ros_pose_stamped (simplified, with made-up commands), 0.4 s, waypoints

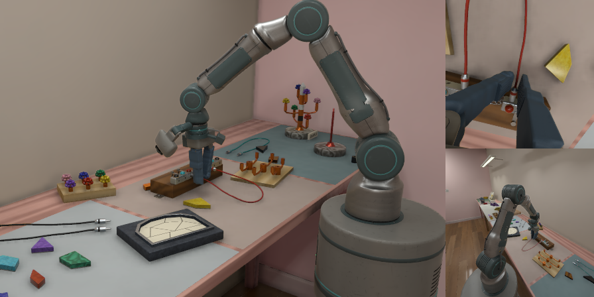R 508 160 48, -5 -6 -100, 9 99 -6, 13. Base. Camera -300 1431 604, 48 -83 -29, -86 -51 3
pose: {position: {x: 0.5082, y: 0.1600, z: 0.0478}, orientation: {x: -0.046, y: -0.998, z: 0.029, w: 0.023}}
gripper: {position: 0.0129}
base: {forward: 0.0000, left: 0.0000, turn_left: 0.000}

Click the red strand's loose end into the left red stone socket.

pose: {position: {x: 0.5091, y: 0.1557, z: 0.0770}, orientation: {x: -0.044, y: -0.998, z: 0.029, w: 0.021}}
gripper: {position: 0.0359}
base: {forward: 0.0002, left: 0.0000, turn_left: -0.001}
